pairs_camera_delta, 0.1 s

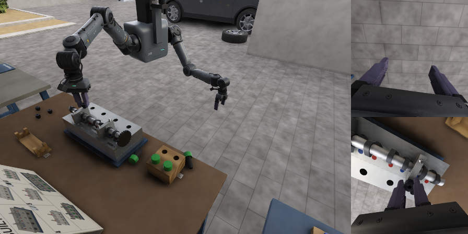R -432 -62 879, -1 79 61, -100 2 -5, 22. L 360 -92 1532, -1 79 61, 67 -44 59, 94. Base. Camera 1526, 1 -79 -61

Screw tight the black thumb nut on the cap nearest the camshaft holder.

R: position x=+0 y=-1 z=+1 rotation rx=-0.3 ry=+20.8 rz=+16.0 grip=-10 | L: position x=+0 y=+0 z=+0 | base forward=+0 left=+0 turn_left=+0.0
